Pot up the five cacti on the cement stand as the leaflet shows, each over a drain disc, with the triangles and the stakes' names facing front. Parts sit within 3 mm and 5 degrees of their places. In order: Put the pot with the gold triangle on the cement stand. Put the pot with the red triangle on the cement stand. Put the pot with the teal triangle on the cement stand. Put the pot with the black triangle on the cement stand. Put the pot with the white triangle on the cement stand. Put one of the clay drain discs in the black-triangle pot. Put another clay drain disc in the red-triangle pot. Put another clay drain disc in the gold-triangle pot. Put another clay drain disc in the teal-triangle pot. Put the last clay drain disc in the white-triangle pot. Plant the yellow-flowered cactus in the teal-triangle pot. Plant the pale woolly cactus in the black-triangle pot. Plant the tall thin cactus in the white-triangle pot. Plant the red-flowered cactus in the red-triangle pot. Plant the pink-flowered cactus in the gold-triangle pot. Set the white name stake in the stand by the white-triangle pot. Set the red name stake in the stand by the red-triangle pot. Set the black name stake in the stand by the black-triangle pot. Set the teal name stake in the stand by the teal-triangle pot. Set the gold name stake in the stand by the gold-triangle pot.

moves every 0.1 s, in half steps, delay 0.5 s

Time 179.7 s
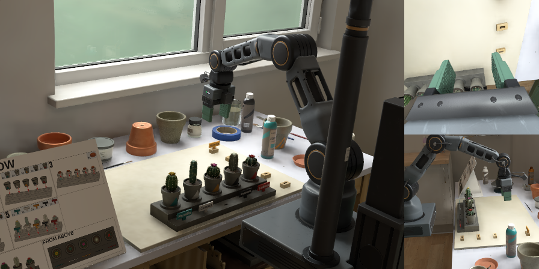C521 R520666736494600507575500566065e565592664

R508586544
R504570525
R500550510
R499526504
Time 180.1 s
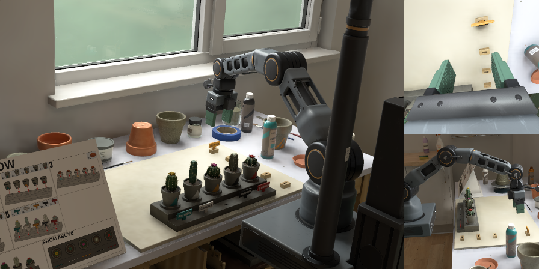C521 R523677753493600507575501567065e564604675

R500510502502500500500
hold
hold
R496506499
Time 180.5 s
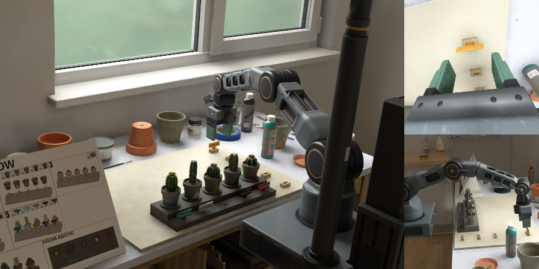C521 R524693761493600507575500566065e563621684

R494516501
R494526501
R496530501
R498524502
